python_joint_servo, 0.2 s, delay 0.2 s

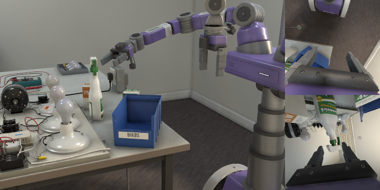R joints 64 79 68 75 -10 21 -88, 665 -305 230, 80 53 -28, -55 83 2, 60. L joints -14 30 -4 115 -27 43 32, 414 115 261, 0 0 -100, 0 100 0, 94. Torso joints 303. Camera 1054 1058 518, -35 -89 -30, -93 37 -1
right.servo_j([1.120, 1.378, 1.185, 1.306, -0.183, 0.373, -1.532])
right.gripper.move(0.060)
left.servo_j([-0.251, 0.517, -0.065, 2.007, -0.469, 0.744, 0.561])
left.gripper.move(0.094)
torso.move(0.303)

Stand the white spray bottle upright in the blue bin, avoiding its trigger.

right.servo_j([1.097, 1.481, 1.254, 1.219, -0.202, 0.428, -1.627])
